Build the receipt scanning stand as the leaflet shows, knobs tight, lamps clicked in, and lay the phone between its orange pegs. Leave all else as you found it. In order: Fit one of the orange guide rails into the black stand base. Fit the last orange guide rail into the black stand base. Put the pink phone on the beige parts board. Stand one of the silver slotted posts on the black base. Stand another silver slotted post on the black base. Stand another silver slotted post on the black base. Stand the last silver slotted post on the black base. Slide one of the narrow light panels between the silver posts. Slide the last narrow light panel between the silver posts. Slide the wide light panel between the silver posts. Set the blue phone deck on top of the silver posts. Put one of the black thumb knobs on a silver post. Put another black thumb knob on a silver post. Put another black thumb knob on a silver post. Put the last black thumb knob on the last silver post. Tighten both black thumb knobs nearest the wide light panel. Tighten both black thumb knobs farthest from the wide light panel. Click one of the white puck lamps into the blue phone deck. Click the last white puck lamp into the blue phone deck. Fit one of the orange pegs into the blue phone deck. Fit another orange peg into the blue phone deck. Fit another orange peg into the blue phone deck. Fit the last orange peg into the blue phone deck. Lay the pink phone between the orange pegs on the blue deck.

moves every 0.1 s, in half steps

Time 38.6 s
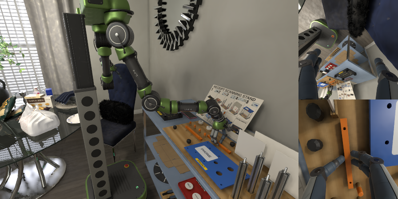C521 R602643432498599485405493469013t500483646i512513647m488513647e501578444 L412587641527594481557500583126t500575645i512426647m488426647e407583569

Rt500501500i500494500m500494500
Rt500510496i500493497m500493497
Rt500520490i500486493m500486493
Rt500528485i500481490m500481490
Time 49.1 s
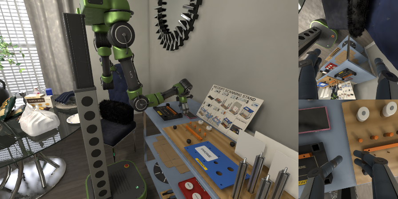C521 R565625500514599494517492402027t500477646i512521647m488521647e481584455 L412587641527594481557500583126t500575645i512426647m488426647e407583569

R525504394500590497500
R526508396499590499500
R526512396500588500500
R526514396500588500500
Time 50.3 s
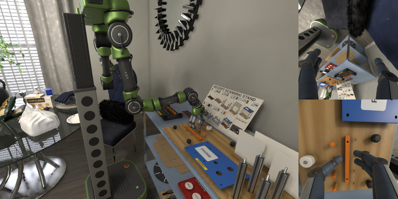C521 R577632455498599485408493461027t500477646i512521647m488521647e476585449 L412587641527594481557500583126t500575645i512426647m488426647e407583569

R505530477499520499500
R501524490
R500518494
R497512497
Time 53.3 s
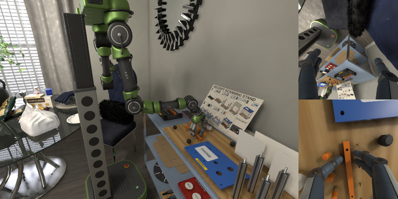C521 R578643453498599484405493470026t500478645i512521647m488521647e476585449 L412587641527594481557500583126t500575645i512426647m488426647e407583569

Rt500504501m500494500
Rt500504500i500494500m500494500
Rt500506500i500494500m500494500
Rt500506500i500494500m500494500
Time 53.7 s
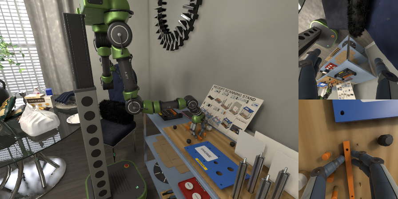C521 R578643453498599484405493470013t500484646i512514647m488514647e476585449 L412587641527594481557500583126t500575645i512426647m488426647e407583569

Rt500505500i500494500m500494500
Rt500501499i500498499m500498499
Rt500511495i500492496m500492496
Rt500520490i500485493m500485493
Rt500526486i500480490m500480490
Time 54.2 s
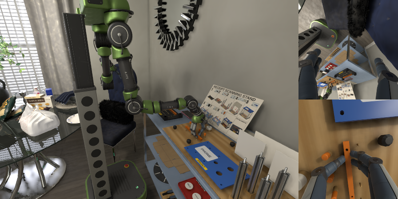C521 R577643453498599484405493470009t500485645i512512647m488512647e476585449 L412587641527594481557500583126t500575645i512426647m488426647e407583569

hold
Ri500480490
Rt500523488
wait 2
R499474499
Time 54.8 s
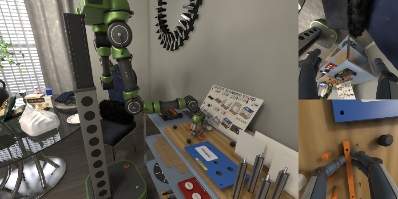C521 R577643453498599484405493470008t500487644i512512646m488512646e476585449 L412587641527594481557500583126t500575645i512426647m488426647e407583569

R499450499
R499438499
R499444499
R499462499
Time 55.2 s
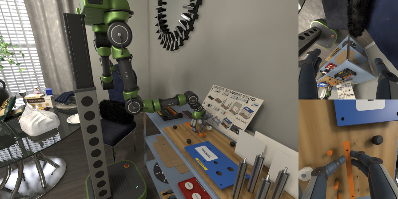C521 R577635453498599484405493470008t500487644i512512646m488512646e476585449 L412587641527594481557500583126t500575645i512426647m488426647e407583569

R501478499
hold
hold
R499498499
hold
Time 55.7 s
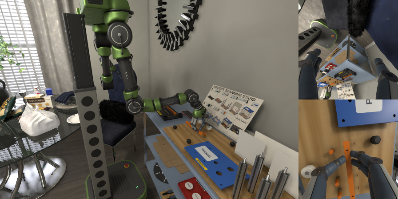C521 R578633453498599484405493470008t500487644i512512646m488512646e477585449 L412587641527594481557500583126t500575645i512426647m488426647e407583569

B500499500
B500493499
B499484498
B499480498
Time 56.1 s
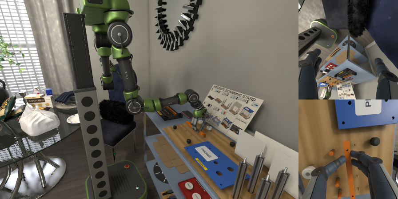C521 R578633451498599484405493470008t500487644i512512646m488512646e478585446 L413587639528594481557500582126t500575645i512426647m488426647e409583566

B499487499
hold
hold
hold
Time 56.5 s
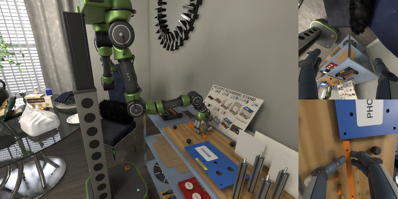C521 R580633445497599485405493470008t500487644i512512646m488512646e479585443 L416586634527594482557500582126t500575645i512426647m488426647e410583563

hold
hold
hold
hold
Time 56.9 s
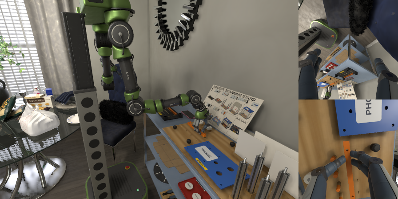C521 R580633447498599484405493470008t500487644i512512646m488512646e479585443 L415587635527594481557500582126t500575645i512426647m488426647e410583563

hold
hold
hold
R491474513500492500500
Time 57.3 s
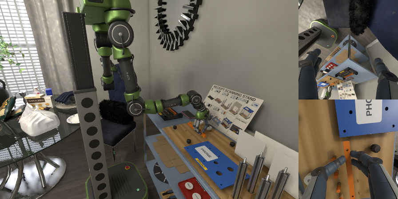C521 R580633446498599484405493470008t500487644i512512646m488512646e479585443 L415587635527594481557500582126t500575645i512426647m488426647e410583563

R485454527500480500500
R471452555500458500500
R460468578500438500500
R449484595500424500500
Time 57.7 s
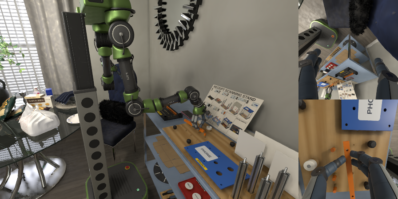C521 R577627453500599484411493454008t500487644i512511646m488512646e476585443 L415587635527594481557500582126t500575645i512426647m488426647e410583563

R447494604501418501500
R445498605501416501500
R447498606501414501500
R445500605501414501500
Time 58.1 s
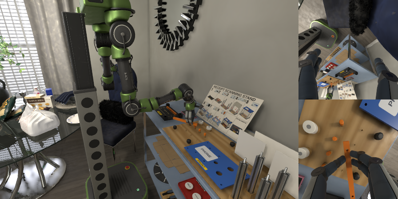C521 R569626469507599485439492421008t500487644i512511646m488512646e472586443 L415587635527594481557500582126t500575645i512426647m488426647e410583563

R445500605503414500500
R445500605503414500500
R447498606501414501500
R447498606501414501500
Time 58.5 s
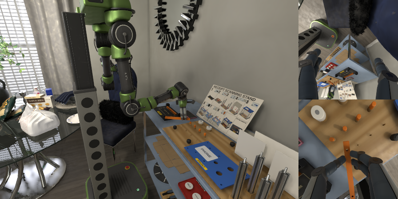C521 R561627486513599490480492402008t500487644i512511646m488512646e471586444 L415587635527594481557500582126t500575645i512426647m488426647e410583563

R447498606501414501500
R448500605503414503500
R447500604503414503500t500522489i500479490m500479490
R447498604501414501500
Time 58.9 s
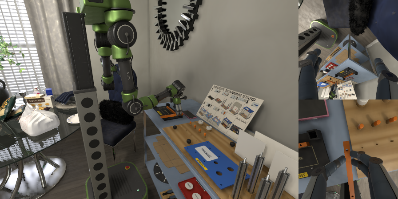C521 R553627503516599496526492404008t500487644i512511646m488512646e474585446 L415587635527594481557500582126t500575645i512426647m488426647e410583563

R445498605501414501500
R447498604501414501500
R448498605501414501500
R448500605500414503500
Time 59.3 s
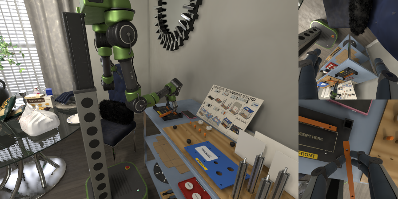C521 R545627519516599504566492425008t500487644i512511646m488512646e480584452 L415587635527594481557500582126t500575645i512426647m488426647e410583563

R448500605500414503500
R447498604500414503500
R448498605501414501500
R450498612506416497500
